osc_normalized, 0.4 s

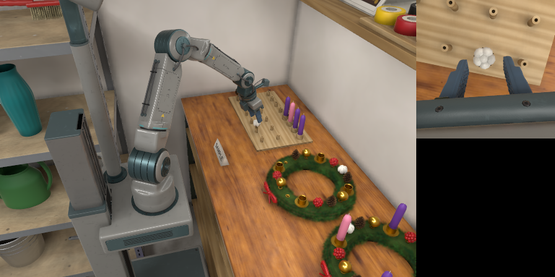R 538 309 103, 33 9 -94, 27 -96 0, 46. Base. Camera 85 -814 909, 16 78 -61, 97 -22 -2

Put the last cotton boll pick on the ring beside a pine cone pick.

[0.055, 0.034, -0.194, 0.000, 0.000, 0.000, 0.17, 0.000, 0.000, 0.000]
